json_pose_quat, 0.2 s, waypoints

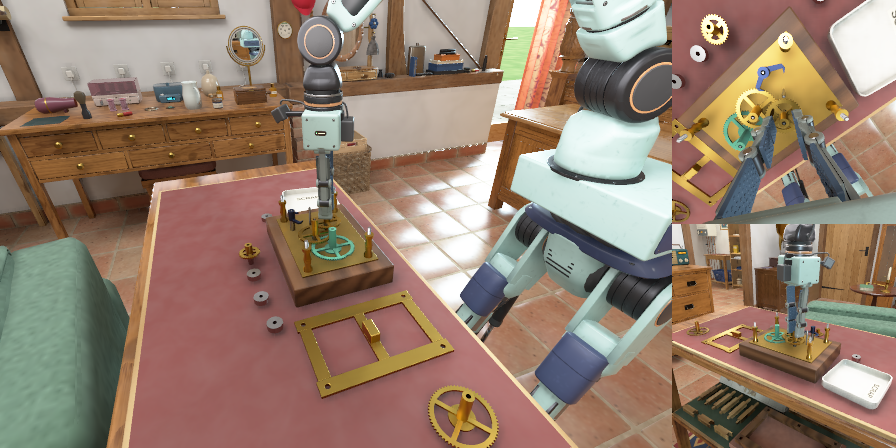R 486 -170 113, 0 0 -100, -43 -90 0, 26. Base. Camera 673 398 428, -29 -81 -52, -94 35 -1
{"arm": {"position": [0.486, -0.170, 0.113], "rotation": [0.001, 0.976, -0.218, -0.001], "gripper": 0.026}, "base": [0.000, 0.000, 0.000]}

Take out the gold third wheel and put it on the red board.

{"arm": {"position": [0.486, -0.171, 0.109], "rotation": [0.001, 0.979, -0.206, -0.001], "gripper": 0.009}}
